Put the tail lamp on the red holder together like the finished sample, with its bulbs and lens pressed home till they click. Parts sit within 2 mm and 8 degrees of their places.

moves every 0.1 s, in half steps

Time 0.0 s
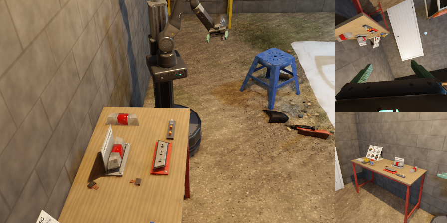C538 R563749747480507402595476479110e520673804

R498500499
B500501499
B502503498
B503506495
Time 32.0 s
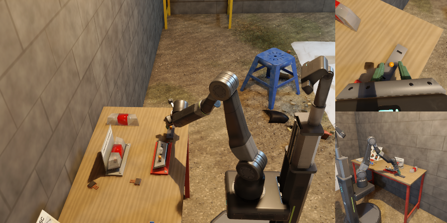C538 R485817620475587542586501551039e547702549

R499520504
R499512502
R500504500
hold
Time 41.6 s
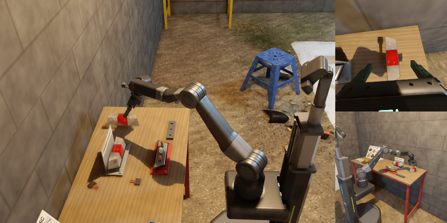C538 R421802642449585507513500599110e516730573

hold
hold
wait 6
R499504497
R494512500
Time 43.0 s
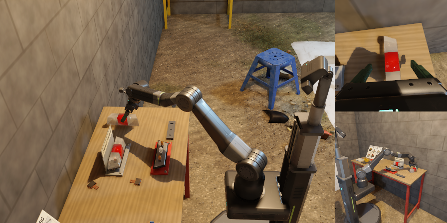C538 R416812643449586507513500599110e511736576

R480546504
R485538501
R490524499
R494514498
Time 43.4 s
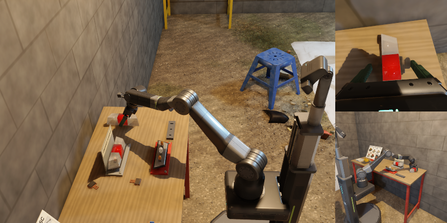C538 R413820644448585507513500599110e507742577

R498504499
hold
R503498499
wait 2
R503498499500500500460
R503498499500500500460
R503498499500500500460
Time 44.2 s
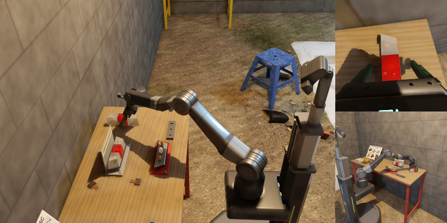C538 R412821644448585507513500599110e507743578

hold
R501498496500500500460
R501496496500500500460
R501496498500500500460
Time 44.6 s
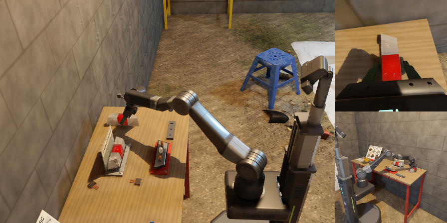C538 R412821644449585507513500599070e507743578

R503498499500500500460
R503498499500500500460
R501498498500500500460
R501498498500500500490
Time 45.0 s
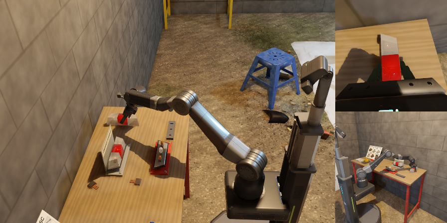C538 R412821644449586506513501599051e507743578

R503498499502500501490
R503498499502500501490
R501498496500500500500
hold
hold
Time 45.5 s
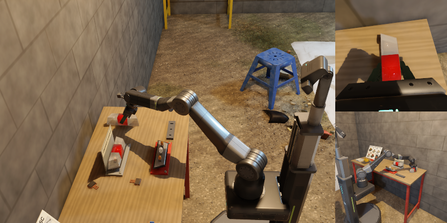C538 R412821644449586507513500599051e507743577

R503498499
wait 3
R503486499
R503470499
R501446498
R501432498
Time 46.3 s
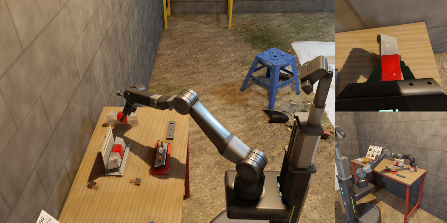C538 R413815644449586507513500599051e508741577

R501438498
R503458499
R503478499
hold
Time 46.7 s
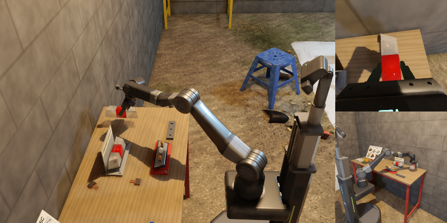C538 R413806644449586507513500599051e509739576

R501496498
hold
R503496497
R510494488
R518490476500504500500
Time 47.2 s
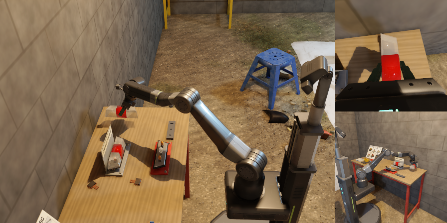C538 R413805643449586507513500599051e510738576

R530486457500512500500
R542482442500524500500
R558476424500542500500
R570476413501558498500
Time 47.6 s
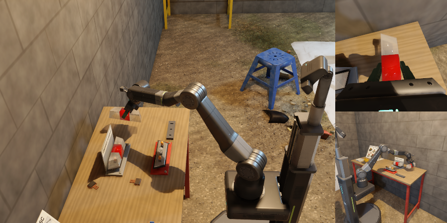C538 R422802632450585516532501595051e518723564

R577474405501566498500
R579476403501568498500
R582476400500568500500
R583476396500570500500
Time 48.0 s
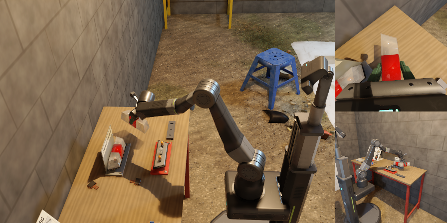C538 R438797611464586538573500568051e531708546

R586478395499572497500
R586480395499572497500
R586484395501570498500
R585488397500568500500
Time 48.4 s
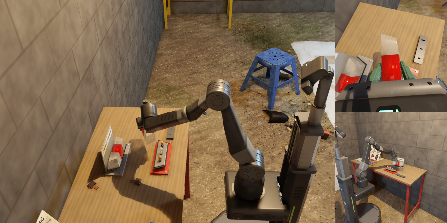C538 R456793588488586550597501522051e541701533

R577494405498558499500
R567500416499542497500
R550512436499524497500
R535522455
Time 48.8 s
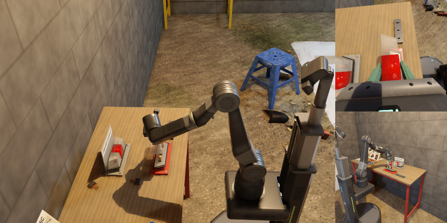C538 R470794570504586551600501491051e547699527

R519522474
R507514490
hold
hold
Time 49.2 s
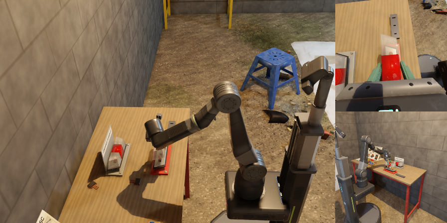C538 R473797567505586551600500490051e547699526

hold
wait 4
R499500502
hold
hold
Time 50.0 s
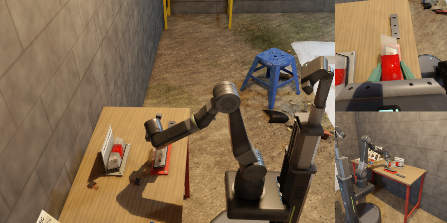C538 R472797567505586551600500490051e547699526

hold
R502508501
R502520501502502501500
R502536501
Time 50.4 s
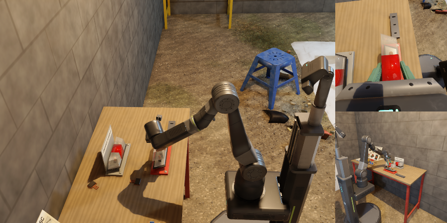C538 R472800568505586551599500489051e545700526

R502548501
R502546501
R503538499
R501526498
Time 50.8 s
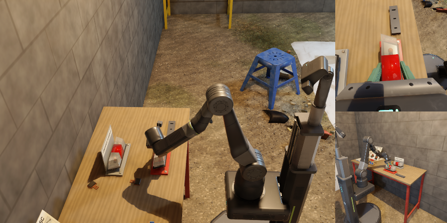C538 R472810568505586551599500489051e540702526

R503516499
R502510501
R502510501
R500510500
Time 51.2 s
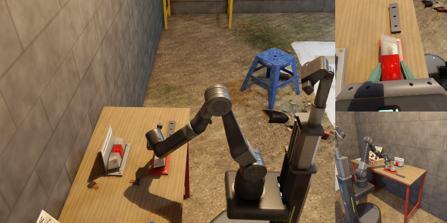C538 R473812568505586552599500490051e538702526

R500512500
R500512500
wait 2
R500504500
R500498500
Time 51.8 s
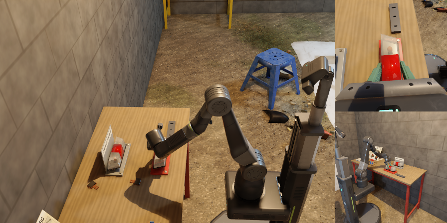C538 R473812567505585552599501490051e538703526

R500496500
hold
hold
R500498500
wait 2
R500500500500500500525
hold
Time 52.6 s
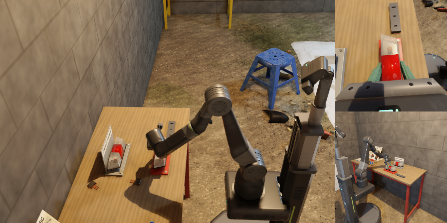C538 R473812567505586551599501490051e538702526

hold
hold
R502498501
hold
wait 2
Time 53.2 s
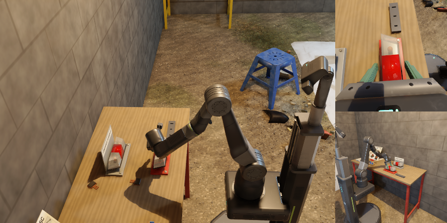C538 R472812568505586551599501490076e538702526

R501488496
R501472490
R501450484500498500500
R505432478500490500500
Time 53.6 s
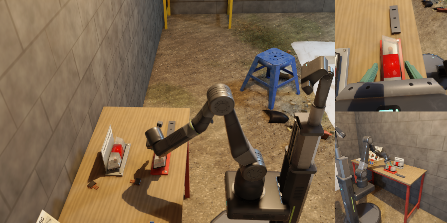C538 R472806566504586551600501490076e542701525

R516424476500470500500
R527424475500450500500
R531436481500450500500
R528450486500460500500
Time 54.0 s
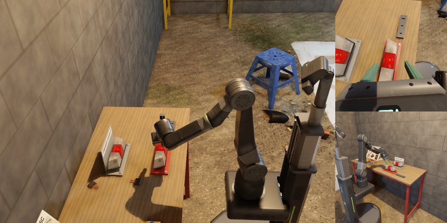C538 R477791561489586550598501520076e562695525

R519468492500474500500
R514480494500486500500
R508490496
hold
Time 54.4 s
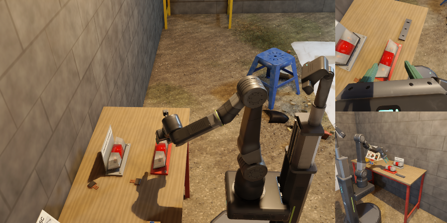C538 R480786559483586549595501533076e571694525

hold
hold
hold
hold
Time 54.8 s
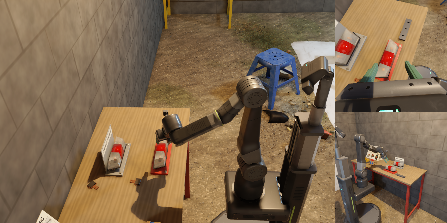C538 R480786559483586549595501532076e571694525

hold
hold
hold
hold
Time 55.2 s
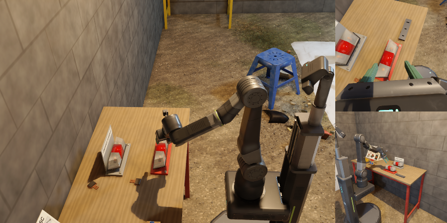C538 R480786559483586549595501532076e571694525

done
